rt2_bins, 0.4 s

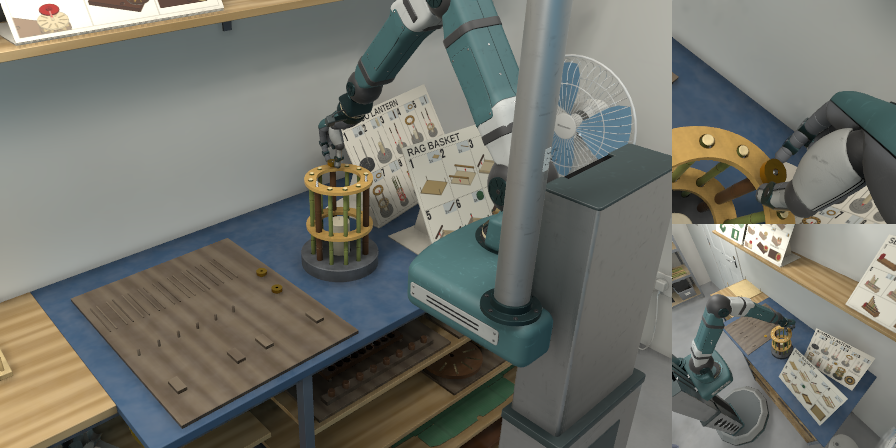R 636 -66 1098, 0 0 -100, 99 -14 0, 14, tips 15 27 125, 15 68 126, 7 44 70. Base. Camera -541 906 1764, 67 -56 -48, -65 -76 -2

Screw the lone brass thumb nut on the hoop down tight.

0 128 128 128 128 128 128 239 114 134 128 141 123 128 128 128 128 128 128 128
